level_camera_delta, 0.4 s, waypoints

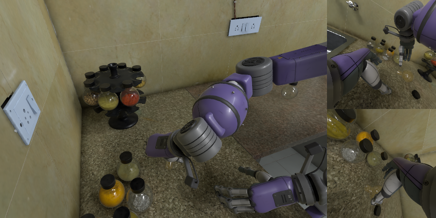R -15 439 382, 14 87 48, -96 0 28, 79, tips 15 -7 124, 19 102 125, 4 71 117, -13 78 119. L 165 438 296, -52 50 69, 80 0 60, 86, tips 15 4 124, 21 -97 126, 4 -98 125, -12 -98 122. Camera 534, -2 56 83, 100 4 0

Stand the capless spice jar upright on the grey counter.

R500500500500500500492t500495499i497503499m502473458r503461451 L500500500500500500501t500500500i500500499m500500500r500500500
